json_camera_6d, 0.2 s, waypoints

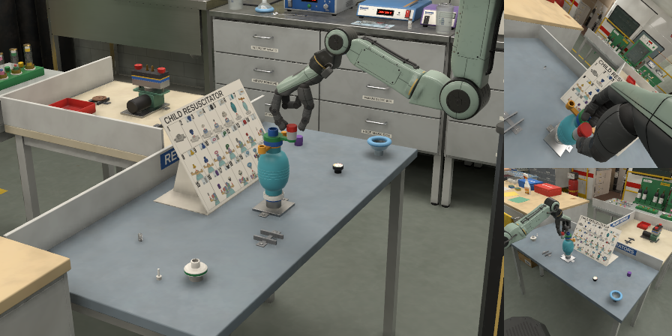R 109 -118 2150, 2 92 39, -94 -11 31, 31, tips 19 31 148, 31 82 150, 8 81 150, -13 48 80. Base. Camera 994, -2 -92 -39
{"arm": {"position": [0.109, -0.118, 2.150], "rotation": [-0.329, 0.375, -0.867, -0.944, -0.113, 0.310], "gripper": 0.031, "thumb": [0.019, 0.031, 0.148], "index": [0.031, 0.082, 0.150], "middle": [0.008, 0.081, 0.150], "ring": [-0.013, 0.048, 0.080]}, "base": [0.000, 0.000, 0.000]}

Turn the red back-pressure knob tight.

{"arm": {"position": [0.108, -0.118, 2.151], "rotation": [0.107, 0.382, -0.918, -0.994, 0.058, -0.092], "gripper": 0.028, "thumb": [0.020, 0.038, 0.147], "index": [0.030, 0.079, 0.149], "middle": [0.008, 0.076, 0.149], "ring": [-0.013, 0.048, 0.079]}, "base": [0.000, 0.000, 0.000]}
